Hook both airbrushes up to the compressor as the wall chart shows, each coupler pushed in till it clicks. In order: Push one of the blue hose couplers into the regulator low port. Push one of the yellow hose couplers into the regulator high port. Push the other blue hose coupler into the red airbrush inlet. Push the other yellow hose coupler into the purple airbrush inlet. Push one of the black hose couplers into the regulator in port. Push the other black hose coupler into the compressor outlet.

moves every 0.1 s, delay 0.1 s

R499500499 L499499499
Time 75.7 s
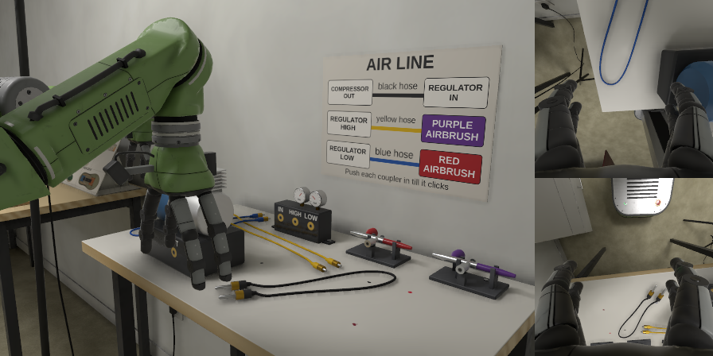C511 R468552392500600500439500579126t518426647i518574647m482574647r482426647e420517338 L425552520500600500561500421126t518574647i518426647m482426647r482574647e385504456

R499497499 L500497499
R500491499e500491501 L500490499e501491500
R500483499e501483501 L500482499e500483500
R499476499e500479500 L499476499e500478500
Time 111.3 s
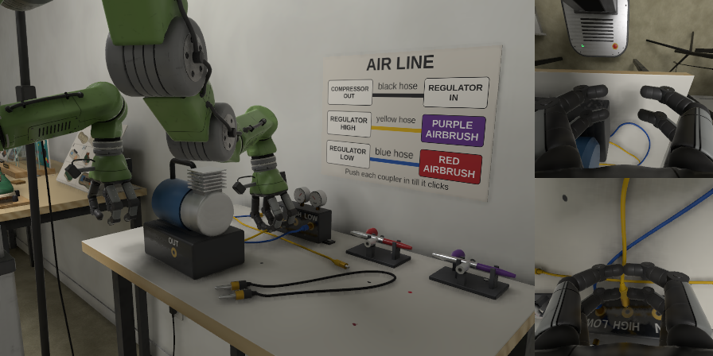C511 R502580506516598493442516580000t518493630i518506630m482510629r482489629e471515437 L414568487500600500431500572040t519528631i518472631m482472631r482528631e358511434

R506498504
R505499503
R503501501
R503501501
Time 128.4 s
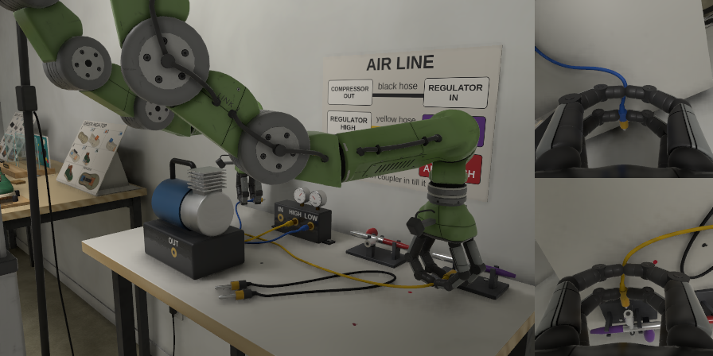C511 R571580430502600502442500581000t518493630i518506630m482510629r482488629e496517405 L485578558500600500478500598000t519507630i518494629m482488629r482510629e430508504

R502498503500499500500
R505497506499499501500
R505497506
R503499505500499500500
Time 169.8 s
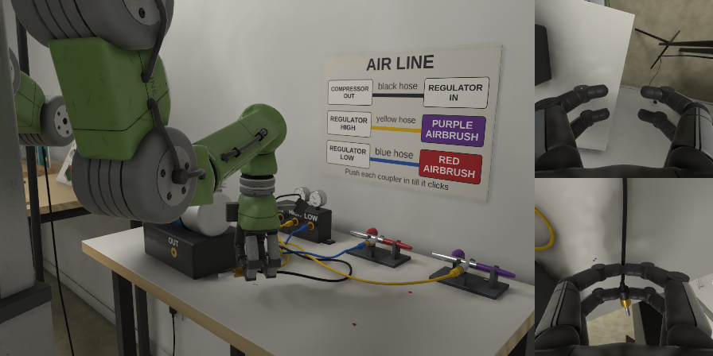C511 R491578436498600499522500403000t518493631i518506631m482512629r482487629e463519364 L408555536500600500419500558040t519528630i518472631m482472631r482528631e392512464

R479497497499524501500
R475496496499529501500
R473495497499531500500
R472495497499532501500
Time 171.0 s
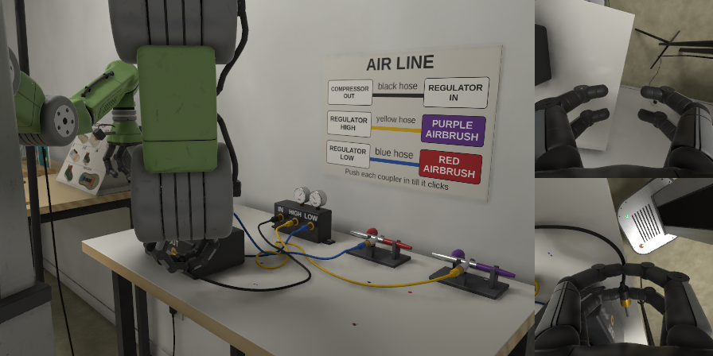C511 R457574437495600501409496459000t518493631i518506631m482512629r482487629e477524362 L408555536500600500419500558040t519528630i518472631m482472631r482528631e392512464

R474501512500533501500
R475502514500533500500
R476503515500532500500m500475483
R477504514500532499500
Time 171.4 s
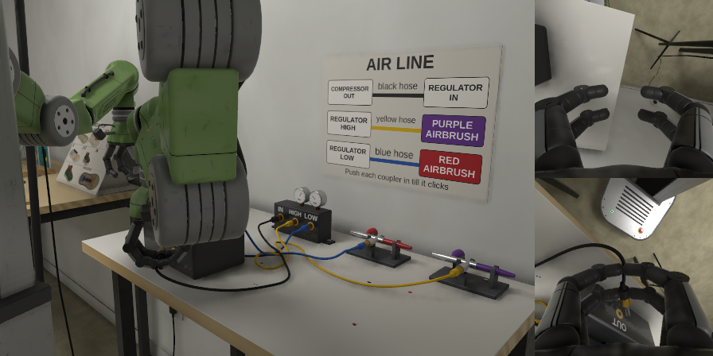C511 R446575443497600503400496508000t518493631i518506631m482512629r482487629e477527372 L408555537500600500419500558040t519528630i518472631m482472631r482528631e392512464

R479504513500533499500
R481504511500533499500
R483505508500532499500t500518485
R486505506500530499500
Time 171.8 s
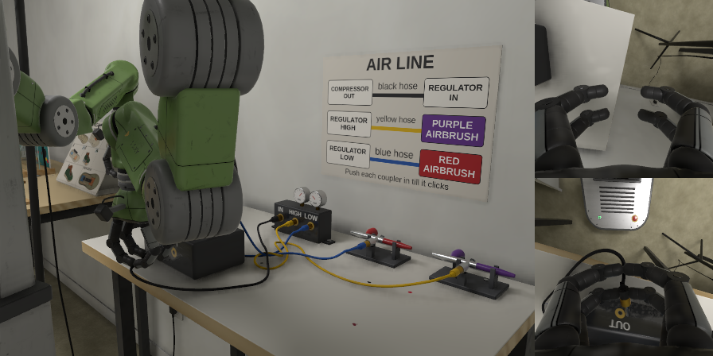C511 R437578449501600504416499554000t518493631i518506631m482512629r482487629e473529381 L408555537500600500419500558040t519528630i518472631m482472631r482528631e392512464

R490505505500526500500
R496505506500519500500
R502503506500512500500
R503501503500506500500
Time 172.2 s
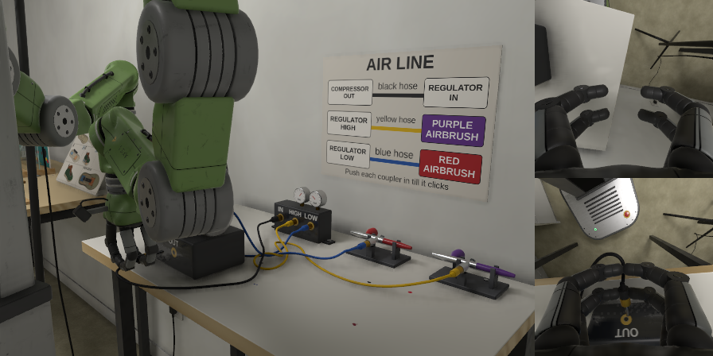C511 R433580452503600502440500580000t518493631i518506631m482512629r482487629e471530385 L408555537500600500419500558040t519528630i518472631m482472631r482528631e392512464

hold
hold
hold
hold
R503499501500499501500
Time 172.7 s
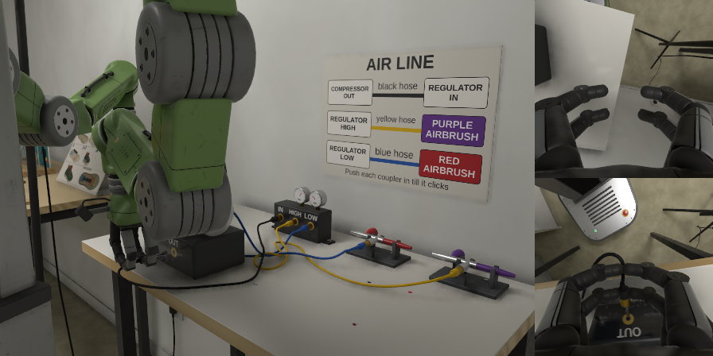C511 R434580452503600502442500582000t518493631i518506631m482512629r482487629e471530385 L408555537500600500419500558040t519528630i518472631m482472631r482528631e392512464

R506499503
R506500503
R504501502
R503501501500500500500i500473478
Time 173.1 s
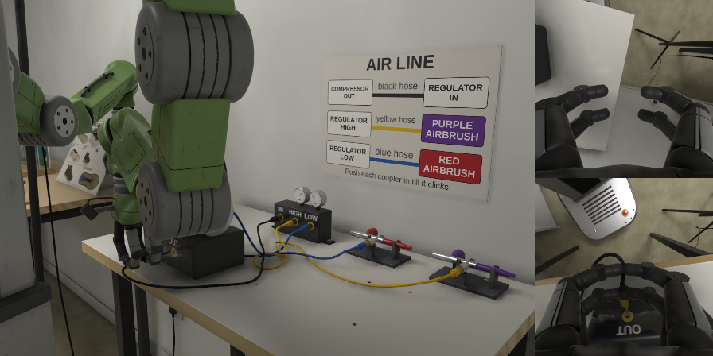C511 R436580454502600502442500581000t518493631i518506631m482512629r482487629e471530385 L408555537500600500419500558040t519528630i518472631m482472631r482528631e392512464

R504501502
R505500503
R506500504
R507499505
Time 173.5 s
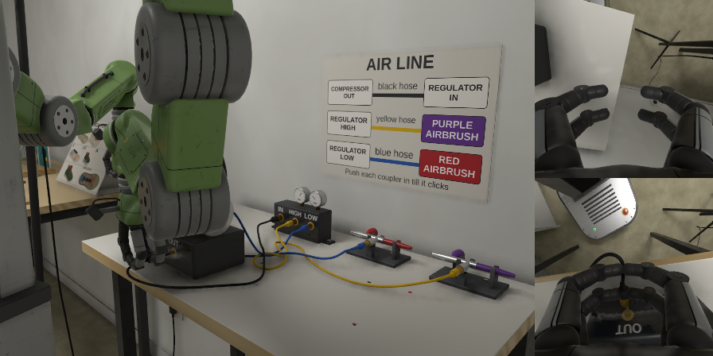C511 R438581455502600502442500581000t518492631i518506631m482512629r482487629e470530386 L408555537500600500419500558040t519528630i518472631m482472631r482528631e392512464

R506499505
R507499506
R508499506
R508498506
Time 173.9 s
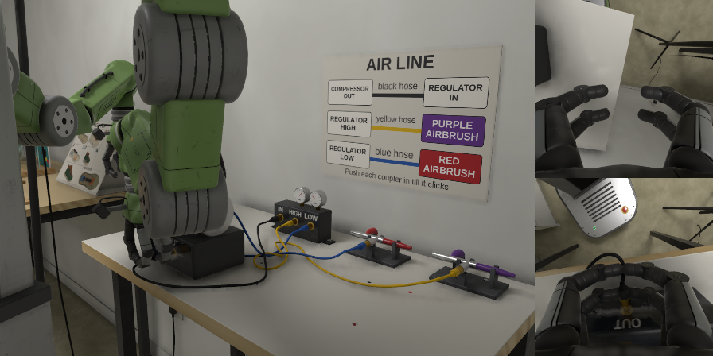C511 R440581457502600502442500581000t518492631i518506631m482512629r482487629e470530387 L407554536500600500419500558040t519528630i518472631m482472631r482528631e392512464

R508498507
R510498509
R511498510
R509498507 L502500500
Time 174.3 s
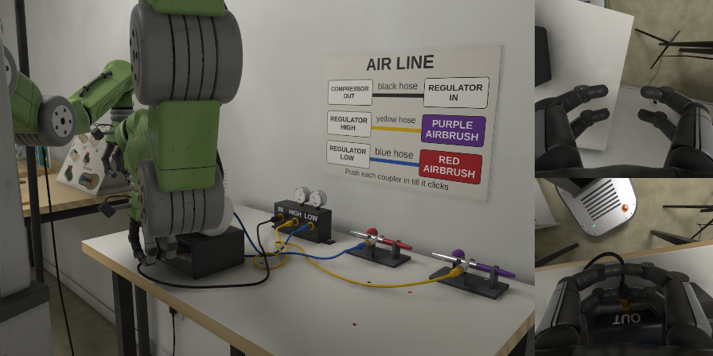C511 R442581459502600501442500581000t518492631i518506631m482512629r482487629e470530388 L407554536500600500419500558040t519528630i518472631m482472631r482528631e392512464

hold
R505498504
hold
R504498504
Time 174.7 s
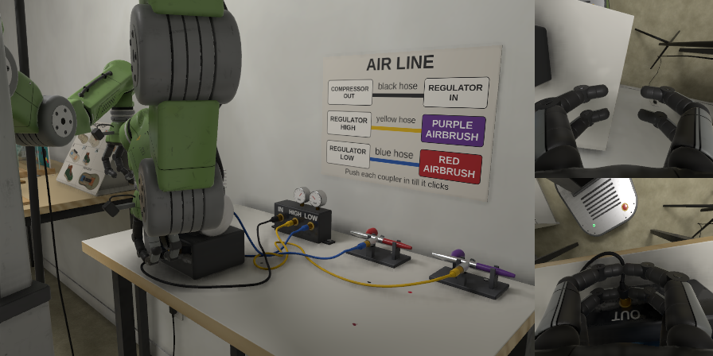C511 R443581459502600501442500581000t518492631i518506631m482512629r482487629e470530388 L407554536500600500419500558040t519528630i518472631m482472631r482528631e392512464

R502499501
R500500499r500525483
R500500498t500512490i500481485m500482488r500519489
Rt500499496i500498495m500495496r500506497
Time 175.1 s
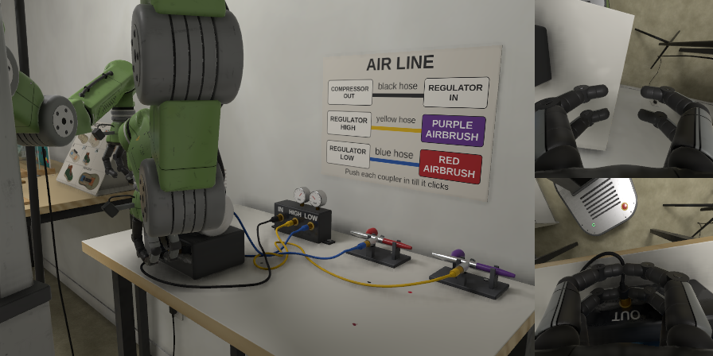C511 R442581459502600502442500581000t518492631i518506631m482512629r482487629e470530388 L408555536500600500419500558040t519528630i518472631m482472631r482528631e392512464

R500499499t500490500i500511500m500506501r500495501
Rt500489500i500513500m500507501r500494501
Rt500490501i500513502m500507501r500494501
Rt500496500i500506501m500504501
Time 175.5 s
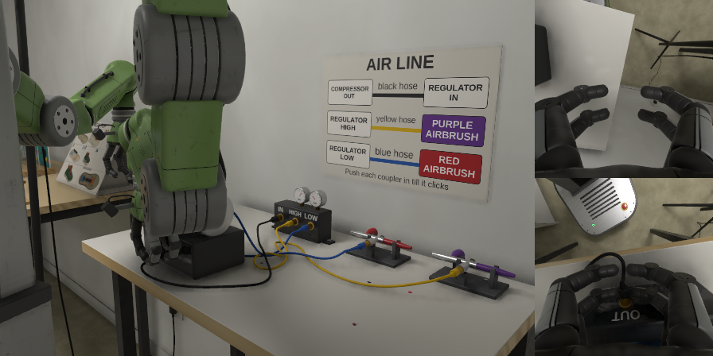C511 R442581459502600502442500581017t518483631i518516630m482517630r482482630e470530388 L408555536500600500419500558040t519528630i518472631m482472631r482528631e392512464

Rm500501500r500499500
Rt500501500
hold
hold
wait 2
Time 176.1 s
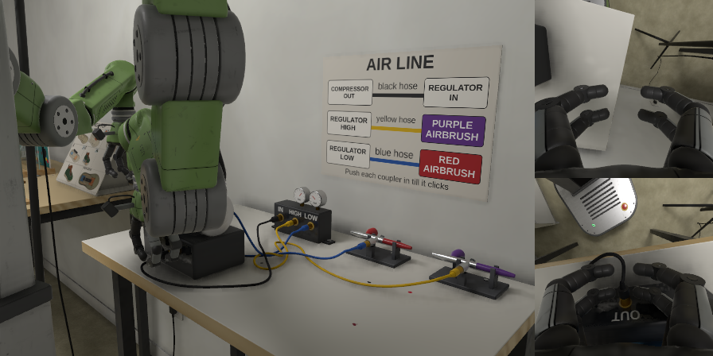C511 R442581459502600502442500581022t518481630i518519631m482520630r482480630e470530388 L407555536500600500419500558040t519528630i518472631m482472631r482528631e392512464

R500491498t500494500i500506500m500505500r500495500
R499482497t500497500i500503500m500503500r500497500
R495474493499500501500t500492500i500507500m500508500r500493500
R490470489498500502500t500490502i500511502m500511502r500489502
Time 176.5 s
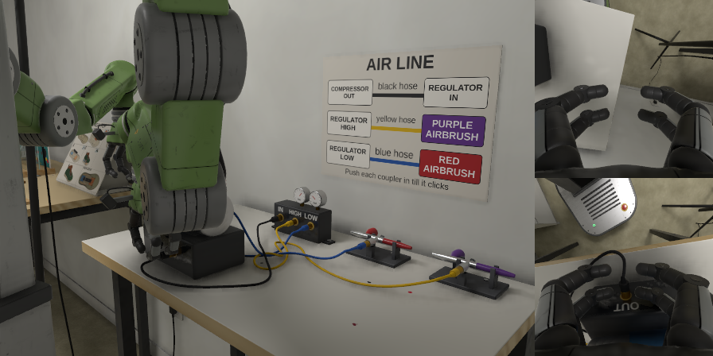C511 R441574458502600502442500581031t518476630i518524631m482524631r482476630e470529388 L408555536500600500419500558040t519528630i518472631m482472631r482528631e392512464

R483473483t500487507i500514508m500514508r500486508
R478478479499500501500t500490507i500511507
R481484480e501491497 Le500501500
R486490485
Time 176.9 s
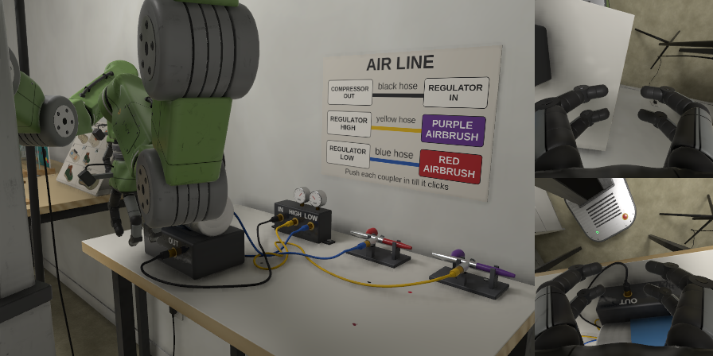C511 R434564451500600501442499581058t518463637i518537638m482537638r482463638e470527387 L407555536500600500419500558040t519528630i518472631m482472631r482528631e392512464

R493495492
R498498497
hold
hold
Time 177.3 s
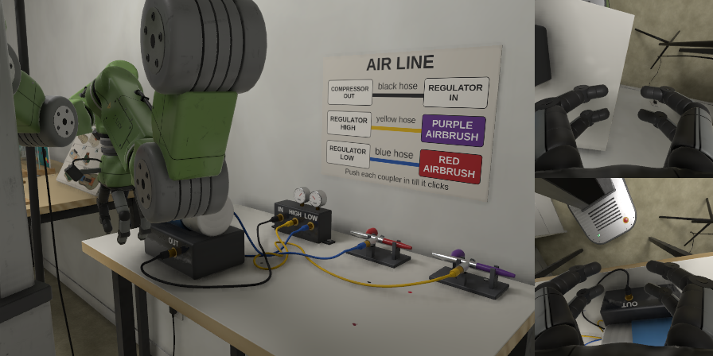C511 R431562449500600500442500581059t518463638i518538638m482538638r482462638e470525387 L407555536500600500419500558040t519528630i518472631m482472631r482528631e392512464

R500500499
hold
hold
hold
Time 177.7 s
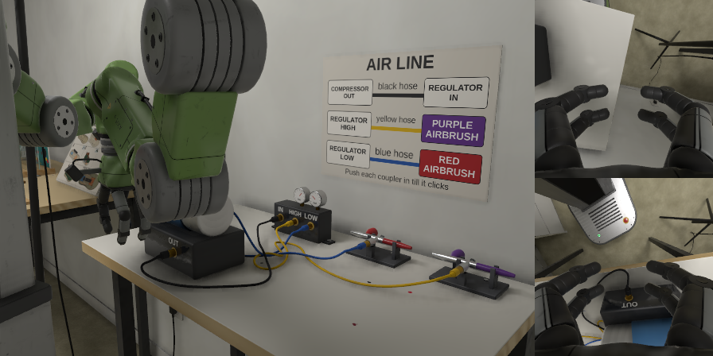C511 R431563449500600500442500581059t518462638i518538638m482538638r482462638e470525387 L407555536500600500419500558040t519528630i518472631m482472631r482528631e392512464

hold
hold
hold
hold
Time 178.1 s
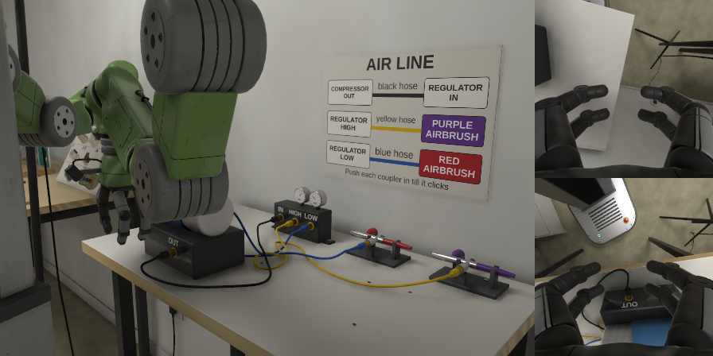C511 R431563449500600500442500581059t518462638i518538638m482538638r482462638e470525387 L407555536500600500419500558040t519528630i518472631m482472631r482528631e392512464

done
